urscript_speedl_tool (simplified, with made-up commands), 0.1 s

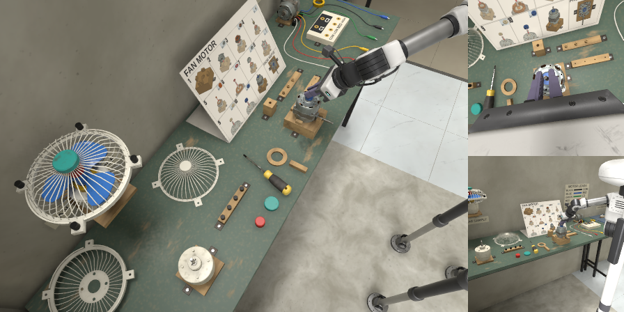R 192 754 656, -52 79 33, 54 0 84, 12. Base. Camera 913, -5 87 50, 100 6 0

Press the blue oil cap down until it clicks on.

speedl(in_tool([-0.022, 0.002, 0.029, 0.00, 0.00, 0.00]), a=5)
rq_move(228)
set_base([0.000, 0.000, 0.00])
